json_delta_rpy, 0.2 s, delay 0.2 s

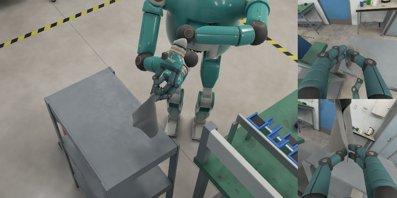R 609 -153 1052, 85 -49 -19, -41 -84 35, 0, tips 0 -6 147, 12 9 148, -12 7 148. L 670 -136 1167, 79 -30 -54, -47 -85 -22, 0, tips 0 6 147, 12 -10 148, -12 -11 146. Camera 1505 -39 2152, -62 -10 -78, -17 99 1

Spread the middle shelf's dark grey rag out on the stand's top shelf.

{"right": {"position": {"x": -11.1, "y": -31.5, "z": 29.2}, "rotation": {"roll": -4.9, "pitch": 5.1, "yaw": 0.5}}, "left": {"position": {"x": 1.1, "y": -6.9, "z": -4.5}, "rotation": {"roll": -0.1, "pitch": -1.5, "yaw": -6.4}}}
